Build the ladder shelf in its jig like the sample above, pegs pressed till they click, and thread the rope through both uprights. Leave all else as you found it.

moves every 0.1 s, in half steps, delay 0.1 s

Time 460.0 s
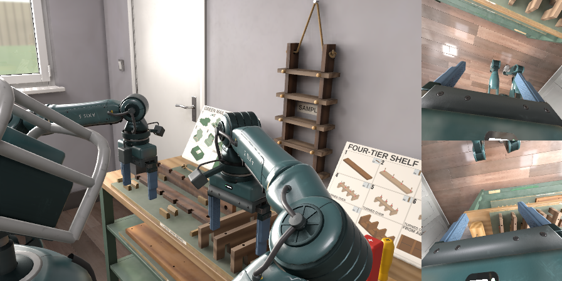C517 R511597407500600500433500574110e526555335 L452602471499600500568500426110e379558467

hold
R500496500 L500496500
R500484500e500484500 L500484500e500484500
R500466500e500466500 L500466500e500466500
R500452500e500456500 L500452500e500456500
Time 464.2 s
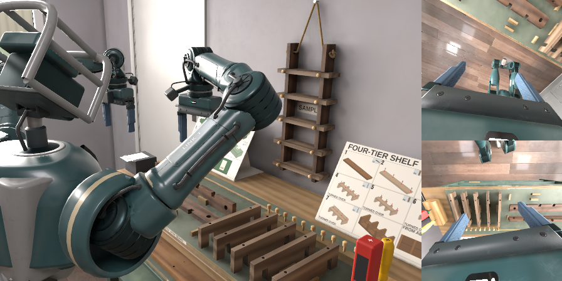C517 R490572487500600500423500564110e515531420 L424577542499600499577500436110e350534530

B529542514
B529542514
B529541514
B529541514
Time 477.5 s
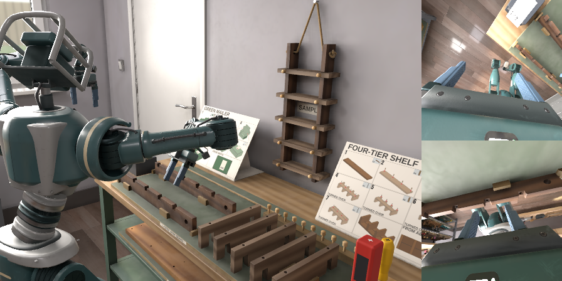C517 R468633558462588472560500420047e508572499 L368577634499600499588500452110e300534606

R589502432520500474500
R589502432520500474500
R589502432517500475500
R587504431517500475500
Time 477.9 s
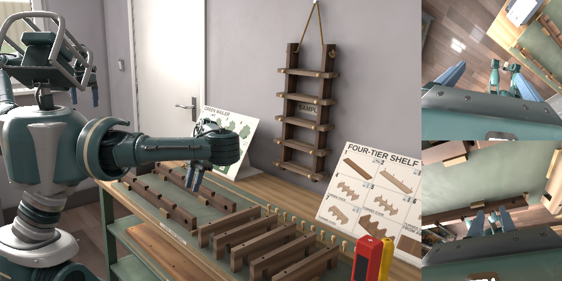C517 R488633544479597485560501420034e505577475 L368577634499600499588500452110e300534606

R582506428515500479500
R576508422513500482500
R573510420509500484500e448538418
R567512421508500486500e446542426
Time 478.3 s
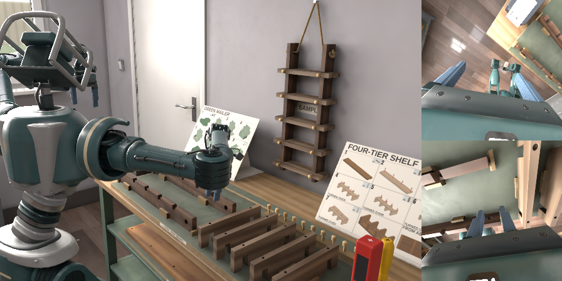C517 R505635528493600496560501420034e495585454 L368577634499600499588500452110e300534606

R555510435506498490500
R538508451504500493500
R520504474
R507500492501500498500
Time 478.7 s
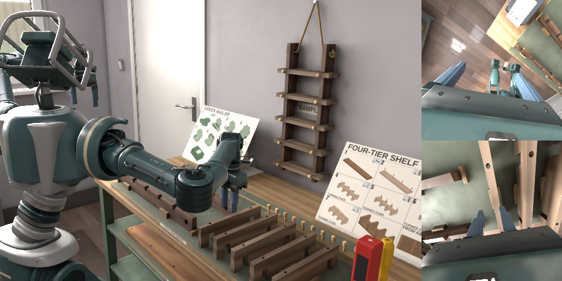C517 R515637515499600501560501420034e488590445 L368577634499600499588500452110e299534606

hold
hold
R499520497498500499491
R499540497498502499500
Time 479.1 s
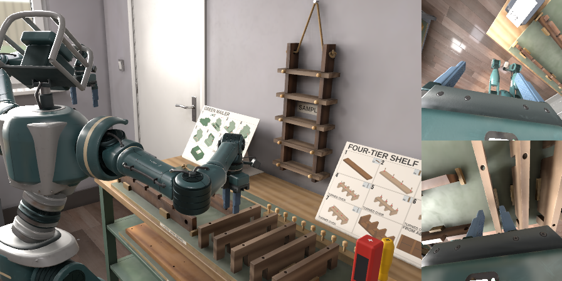C517 R516637515500600501560501420034e488590445 L368577634499600499588500452110e299534606

R499546497
R501540498
R500524500
hold
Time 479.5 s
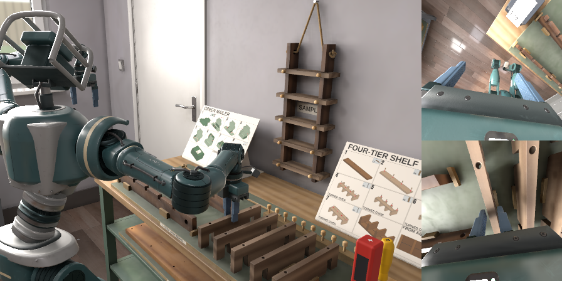C517 R516646514500600500560500420025e487589445 L368577634499600499588500452110e299534606

hold
R500500500501500498484
hold
hold
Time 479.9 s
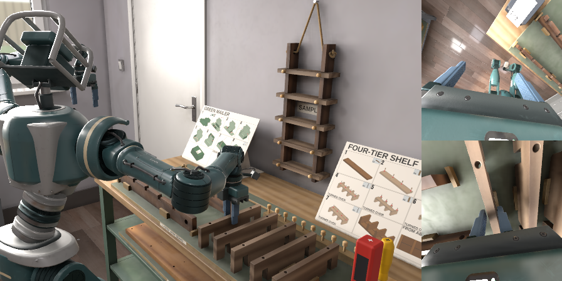C517 R516646515501600500560500420019e487589445 L368577634499600499588500452110e300534606

hold
hold
hold
R500474500
R499446502e502506504
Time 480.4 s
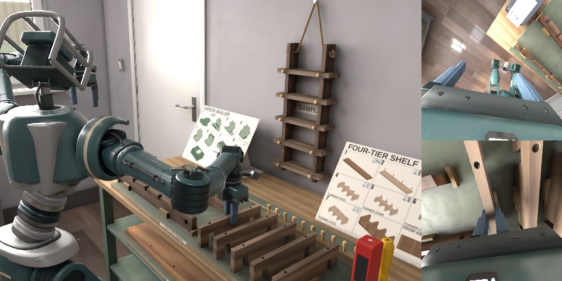C517 R516644514501600500560500420015e487589445 L368577634499600499588500452110e300534606

R490426513e511504513
R479424527
R465444547
R451470564
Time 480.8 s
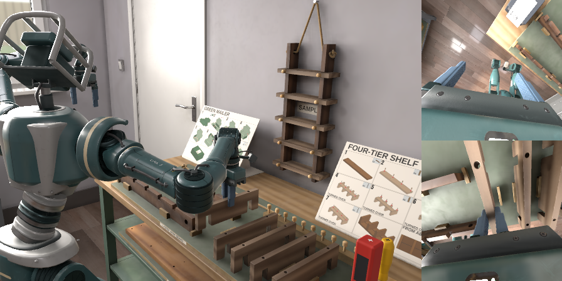C517 R511630520501600501560500420015e491588449 L368577634499600499588500452110e300534606

R441488577
R437496584499500502500
R435500587
R434500589
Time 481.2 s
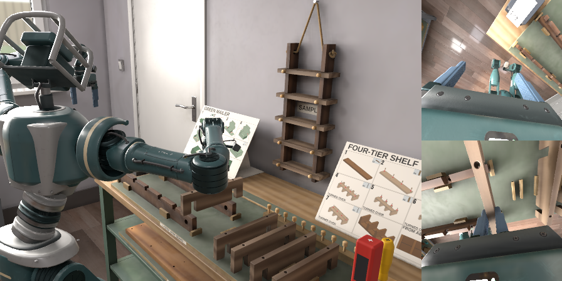C517 R498629537501600500560499420015e500581463 L368577634499600499588500452110e300534606

R434500589
R434498589e531456602
R435498587e521454610
R435498587
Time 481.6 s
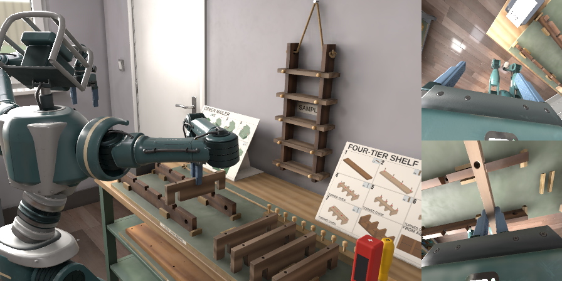C517 R484628556501600500560499420015e507572485 L368577634499600499588500452110e300534606

R435500587500498500500
R436500590
R436500590
R434498589e477478610
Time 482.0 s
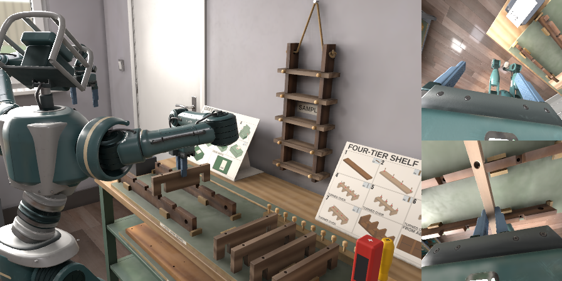C517 R470629575501600499560499420015e506566510 L368577634499600499588500452110e300534606

R435498587e469482607
R435498587e462488603
R435500587e456494599
R436500590e450498593
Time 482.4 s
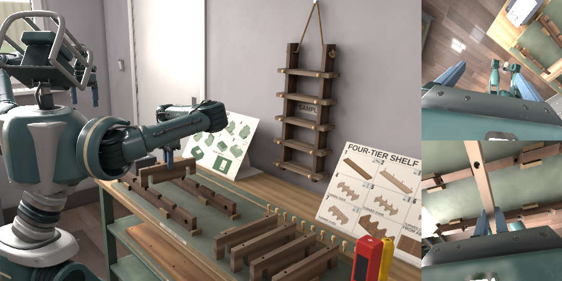C517 R456629593501600499560499420015e498564533 L368577634499600499588500452110e300534606

R436500590e443500589
R435498587e436500585
R435498587
R434498589
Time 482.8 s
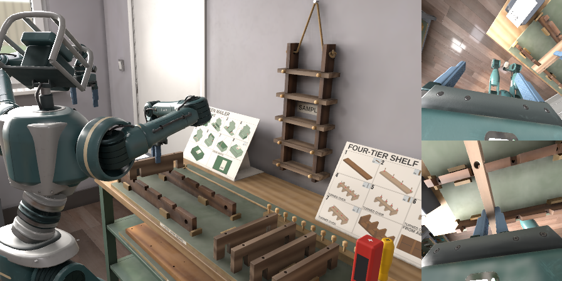C517 R441629612501600499560499420015e484564552 L368577634499600499588500452110e300534606

R437502588
R439504585
R449506570
R463506550
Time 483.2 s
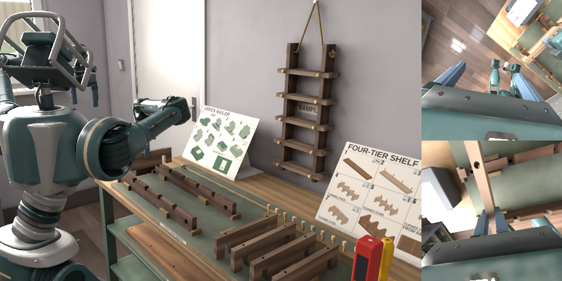C517 R428630629501600499560499420015e466568565 L368577634499600499588500452110e300534606

R485504526
R498500508
hold
hold
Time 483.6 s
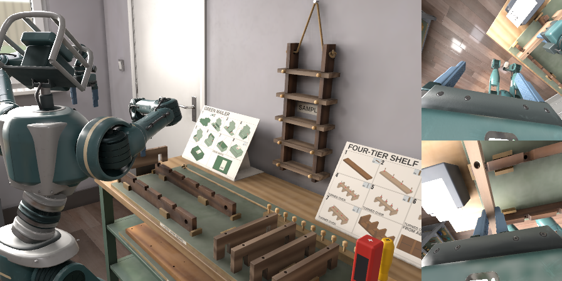C517 R426630632501600499560499420015e462569567 L368577634499600499588500452110e300534606

hold
hold
R502498501
hold
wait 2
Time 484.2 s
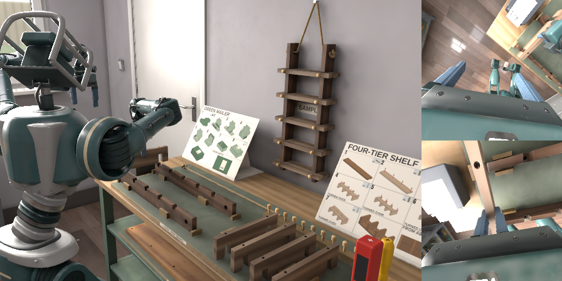C517 R426630632501600499560499420015e462569567 L368577634499600499588500452110e300534606

R501516498
R502534497
R501550498
R500554500502500501500
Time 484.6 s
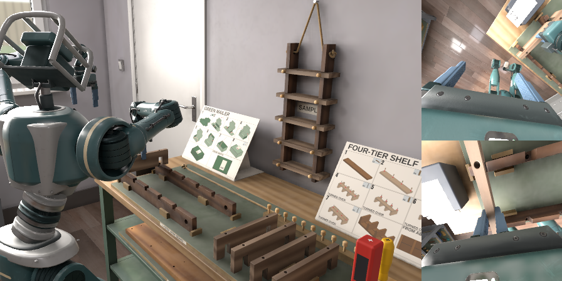C517 R426636632501600499560499420015e463572568 L368577634499600499588500452110e300534606

R500546500
R500534500
R500528500
R500526500
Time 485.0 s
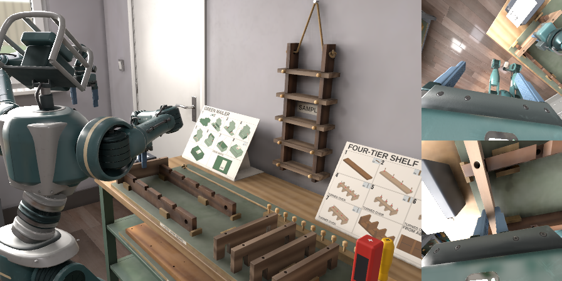C517 R426645632500600500560500420015e463576568 L368577634499600499588500452110e300534606

R500516500
hold
hold
R500504500500500500519
R500502500
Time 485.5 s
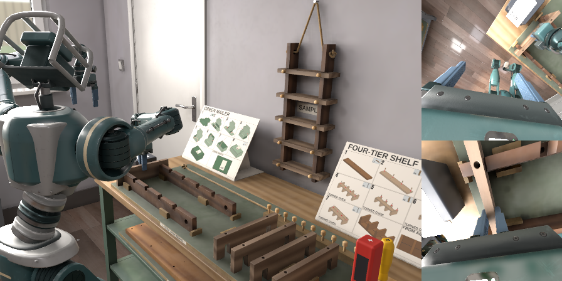C517 R426646632500600500560500420015e463577568 L368577633499600499588500452110e300534606

R500498500502500501500
R500494500
R500492500
R500488500
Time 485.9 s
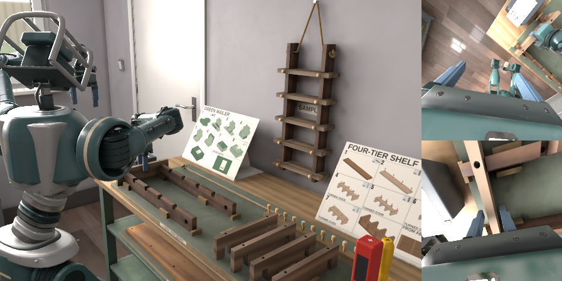C517 R426646632500600501560501420034e463577568 L368577634499600499588500452110e300534606

R501470498
R505454496
R515452483
R525462466
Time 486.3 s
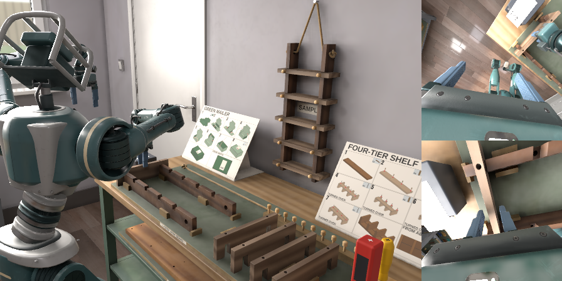C517 R427639631500600501560501420034e466572566 L368577634499600499588500452110e300534606

R541478445
R553494429
R563502416
R566502411
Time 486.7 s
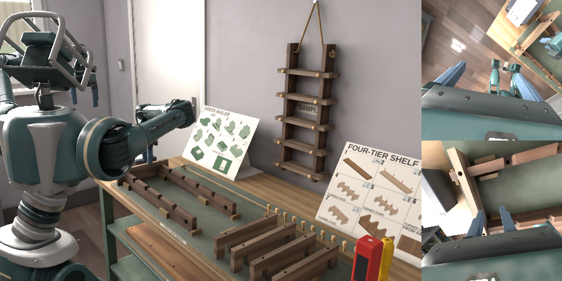C517 R436635619500600502560501420034e481568555 L368577634499600499588500452110e300534606

R567500410e573484420
R568500408
R568500408497500501500
R568502408
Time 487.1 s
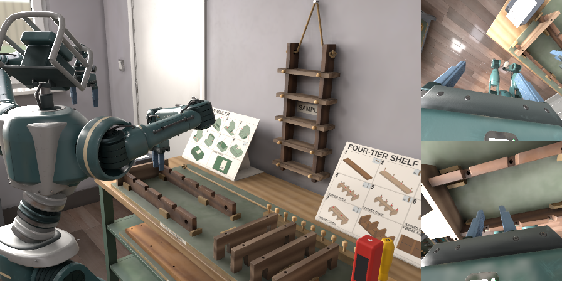C517 R451635600500600502560501420034e496566537 L368577634499600499588500452110e300534606

R567502410
R567500410
R567500410
R567502410
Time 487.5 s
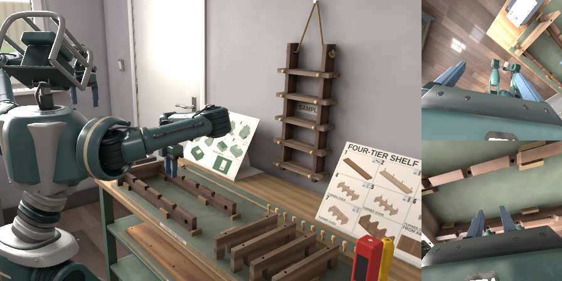C517 R465635581499600501560501420034e506568514 L368577634499600499588500452110e300534606

R567502410e515512384
R567500410
R567500410
R567500410
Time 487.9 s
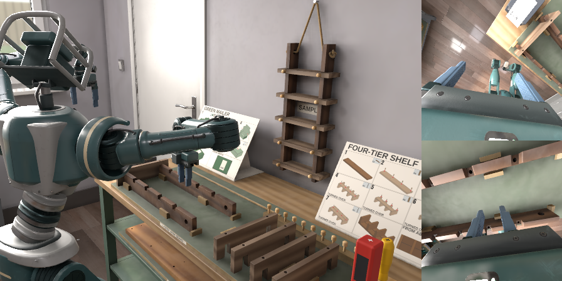C517 R480635561500600501560501420034e508572488 L368577634499600499588500452110e300534606

R567500410
R569500411
R569500411
R569500411499500497500
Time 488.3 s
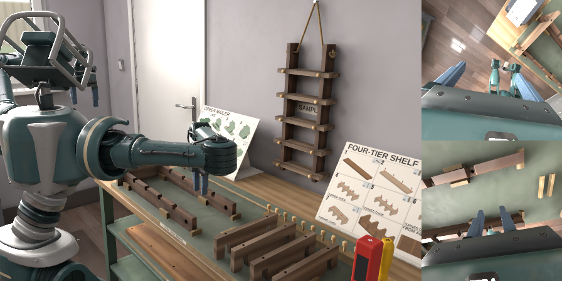C517 R495635542499600501560501420034e501580464 L368577634499600499588500452110e300534606

R567502410e449542417
R567502410
R569500411
R569500411
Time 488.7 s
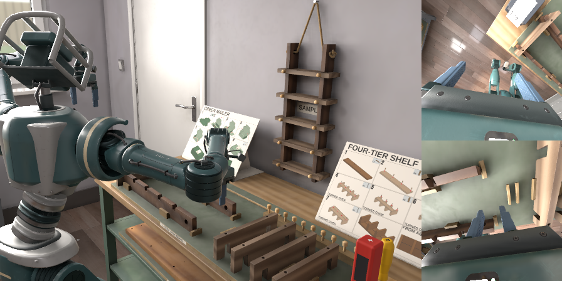C517 R509635523500600501560501420034e491588448 L368577634499600499588500452110e300534606

R568502412e459524460
R564504415e464520467
R554506428e474512478
R540504447e486508489
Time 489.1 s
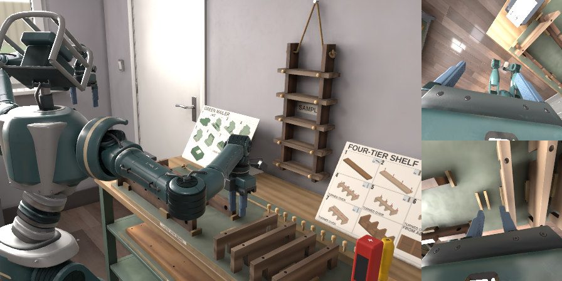C517 R523636504500600501560501420034e483592441 L368577634499600499588500452110e300534606

R522502474
hold
hold
hold
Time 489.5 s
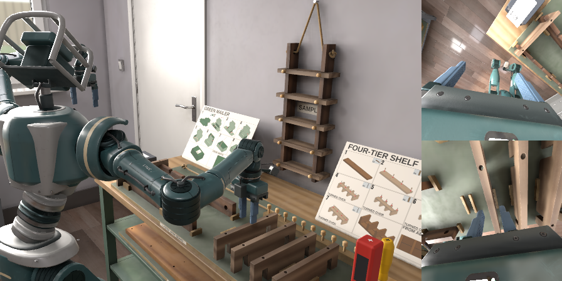C517 R527637499500600501560500420034e482593440 L368577634499600499588500452110e300534606

R500500500
R500504500500500500491
R498520499
R498536499
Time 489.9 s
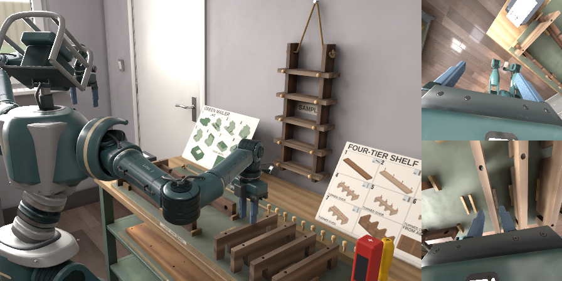C517 R527637499501600501560500420026e482593440 L368577634499600499588500452110e300534606

R497544501
R500540500
R500524500
R500508500
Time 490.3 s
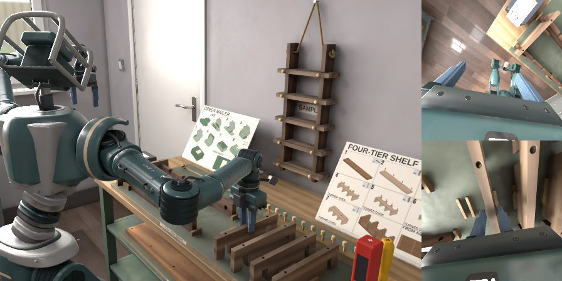C517 R527646499500600500560500420025e481592439 L368577634499600499588500452110e300534606

hold
R500500500498500499483
hold
hold
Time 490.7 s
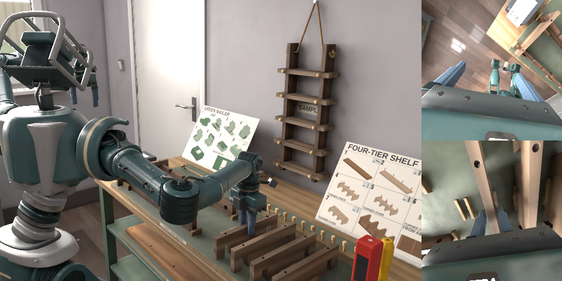C517 R527646499501600500560499420019e481592439 L368577634499600499588500452110e300534606

hold
hold
hold
R500474500
R499448502e504504505
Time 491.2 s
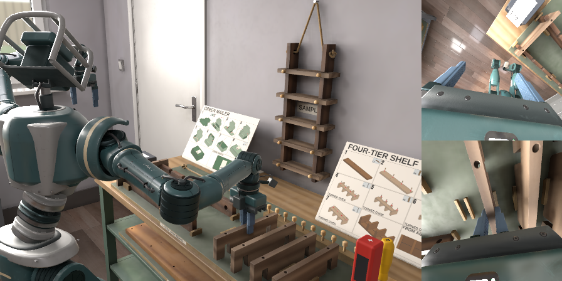C517 R527644499501600500560499420015e481592439 L368577634499600499588500452110e300534606

R490438513e508502507
R479442527e515496514
R464456549e520494517
R450472566502500501500
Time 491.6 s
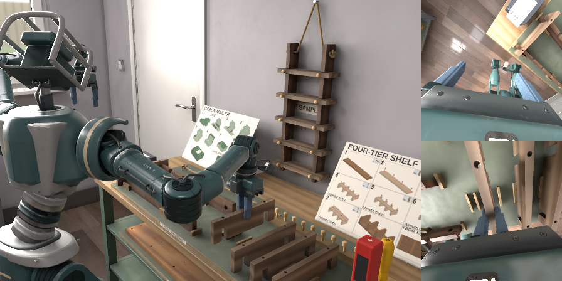C517 R523633505501600500560499420015e484592442 L368577634499600499588500452110e300534606

R439480580
R435482587
R430486591
R430492591
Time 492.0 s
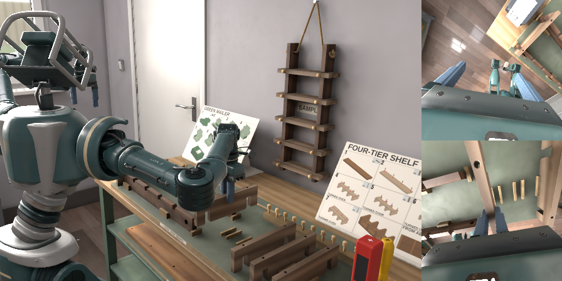C517 R509629523501600500560500420015e492587450 L368577634499600499588500452110e300534606

R432496592
R433500590
R431500589
R432500592
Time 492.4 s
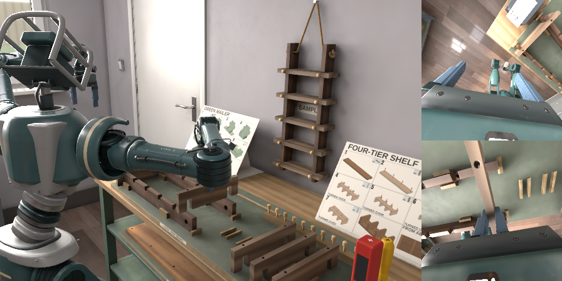C517 R494629542501600500560500420015e503579468 L368577634499600499588500452110e300534606

R432500592e532458612
R432500592e523454615
R434498593e512458621
R434498593501500503500e502468622
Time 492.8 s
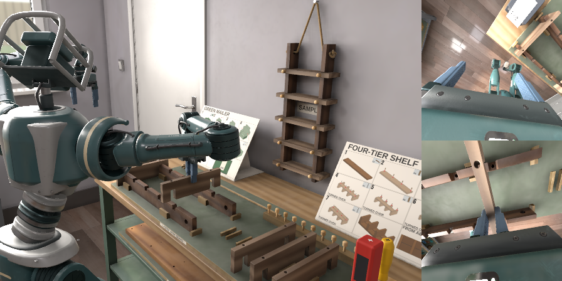C517 R479629561501600500560500420015e508570492 L368577634499600499588500452110e300534606

R434500593e493472619
R433500590
R433498590
R434498593
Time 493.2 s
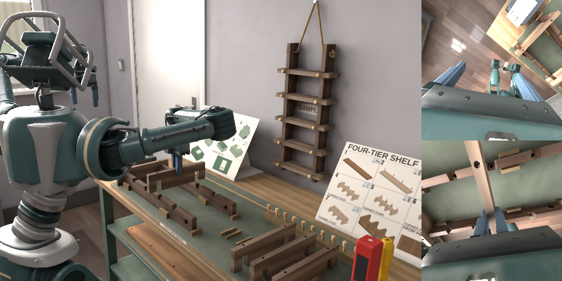C517 R465629581500600500560500420015e504565518 L368577634499600499588500452110e300534606

R434500593
R432500592
R432502592e442494598
R436504590
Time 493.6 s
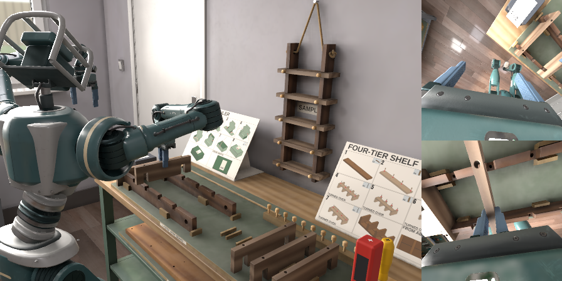C517 R450629600499600500560500420015e493564540 L368577634499600499588500452110e300534606

R447506573
R462506552
R481504528
R497500510500500500500
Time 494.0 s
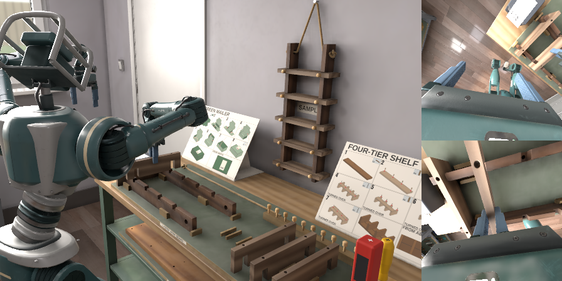C517 R441631612499600500560500420015e484565551 L368577634499600499588500452110e300534606

hold
hold
R501518498501500498500
R504536498502500497500
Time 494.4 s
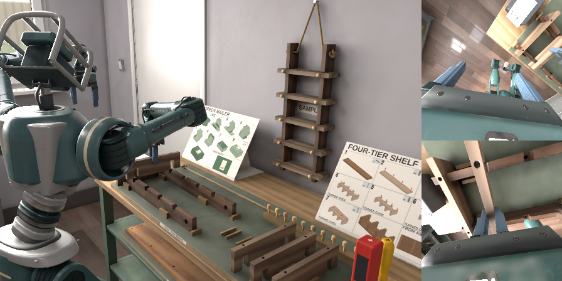C517 R441632612500600500560500420015e484566552 L368577634499600499588500452110e300534606

R504548498
R501548498
R501544498
R500534500
